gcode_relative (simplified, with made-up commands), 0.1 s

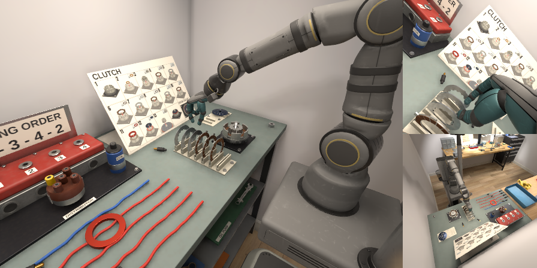R 484 28 132, 0 1 -100, 100 -1 0, 6, tips 13 26 105, 13 52 106, 5 36 63. Base. Camera 121 536 452, 48 -72 -51, -82 -57 3

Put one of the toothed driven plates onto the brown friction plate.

G91 G1 X-0.2 Y0.1 Z-5.8 A0.0 B0.0 C0.0 S6.4
